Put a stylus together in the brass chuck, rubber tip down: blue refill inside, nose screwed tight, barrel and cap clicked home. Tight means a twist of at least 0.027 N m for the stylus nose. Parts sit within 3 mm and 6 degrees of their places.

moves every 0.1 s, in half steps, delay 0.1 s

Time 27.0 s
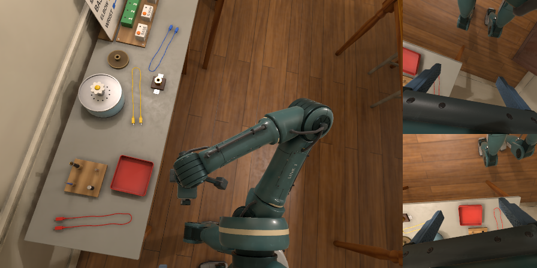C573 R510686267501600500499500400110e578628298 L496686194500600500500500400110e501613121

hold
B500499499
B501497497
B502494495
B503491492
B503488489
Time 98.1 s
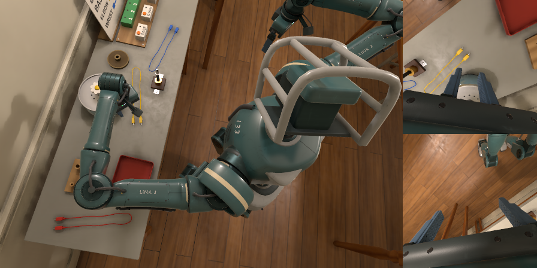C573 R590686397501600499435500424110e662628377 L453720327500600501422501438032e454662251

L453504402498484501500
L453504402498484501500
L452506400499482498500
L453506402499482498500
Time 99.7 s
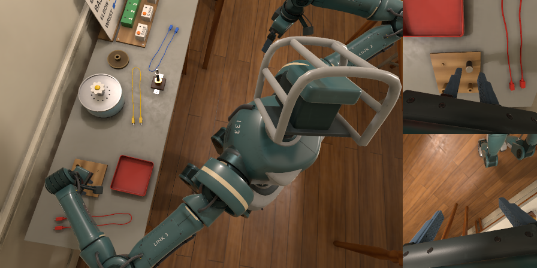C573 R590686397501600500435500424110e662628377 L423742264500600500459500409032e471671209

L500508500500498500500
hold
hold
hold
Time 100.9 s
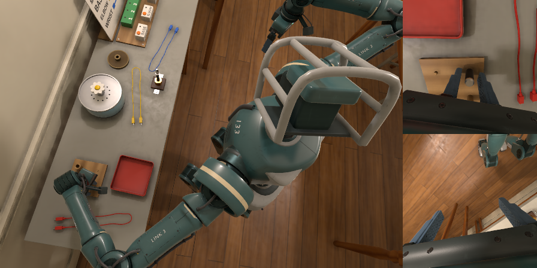C573 R590686397501600500435500424110e662628377 L424753264500600500459500409032e469672211

L500502500
L500502500
hold
hold
L500500500500500500468
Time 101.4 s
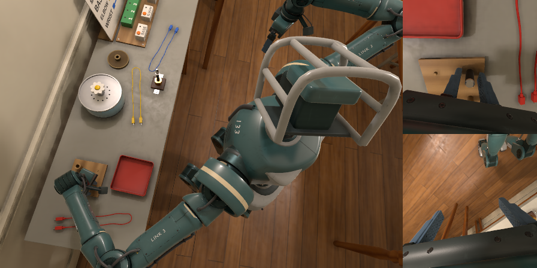C573 R590686397501600500435500424110e662628377 L424753264500600500459500409032e469672211

hold
hold
hold
hold
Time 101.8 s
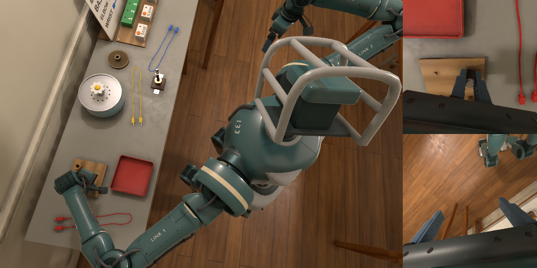C573 R590686397501600500435500424110e662628377 L424753264500600500459500409015e469672211

hold
L500496500
L500478500
L500454500
L500426500
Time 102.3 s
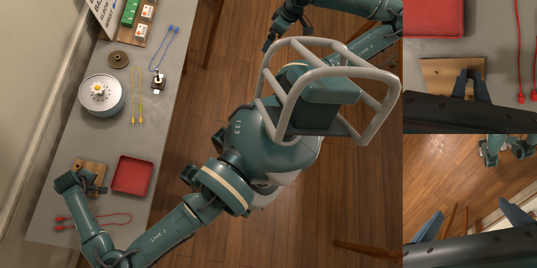C573 R590686397501600500435500424110e662628377 L424750265500600500459500409015e470671210

L503406501
L508398510500500500500
L513400525
L524420551
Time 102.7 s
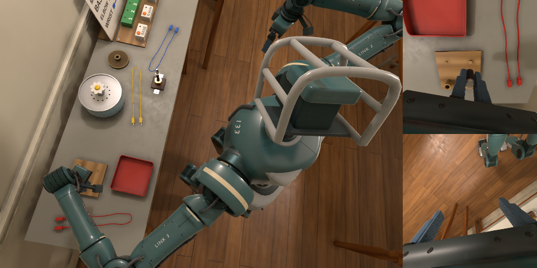C573 R590686397501600500435500424110e662628377 L425730266500600500460500409015e472669208

L535442575
L543468591
L547490596e465482552
L547498598e466478559
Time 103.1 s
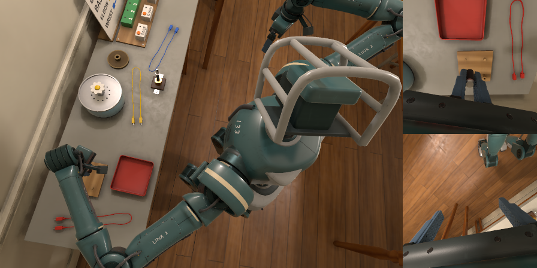C573 R590686397501600500435500424110e662627377 L432720282500600500460500409015e465666217

L546498600
L545500599
L547500598
L547500596
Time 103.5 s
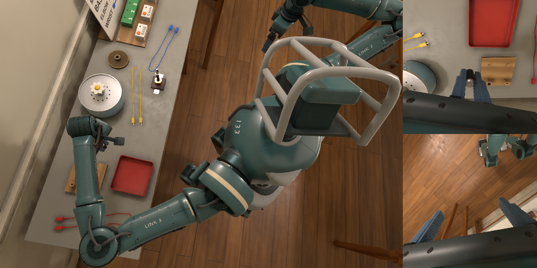C573 R590686397501600500435500424110e662628377 L442720303500600500460500409015e458663232

L547500598
L548500600
L548498600e488486593
L548498600
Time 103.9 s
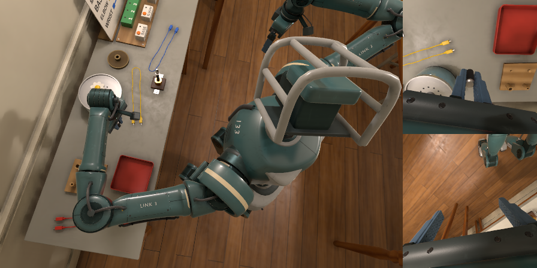C573 R590686397501600500435500424110e662628377 L452719324500600500460500409015e454661252

L545498599
L545500599
L547500596
L547500598
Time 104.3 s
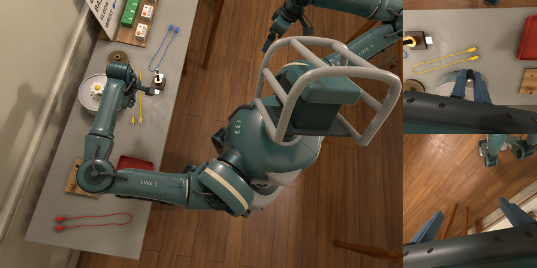C573 R590686397501600500435500424110e662628377 L462719345500600500460500409015e455660274

L548500600
L547500596
L546498594
L545498590
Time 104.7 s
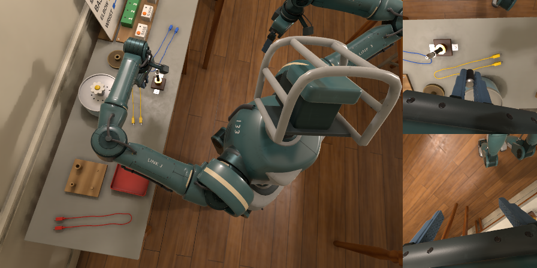C573 R590686397501600500435500424110e662628377 L472719366500600500460500408015e463661295

L539500580
L526500556
L515500535
L507500519
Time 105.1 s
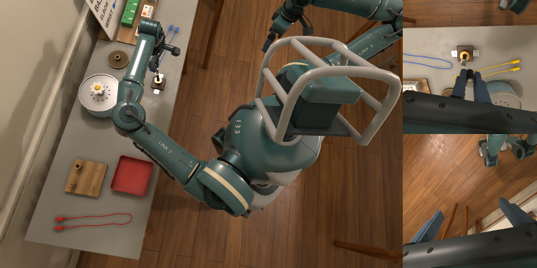C573 R590686397501600500435500424110e662628377 L479719380500600500460500409015e470662306

L503500509
L501500504
hold
hold
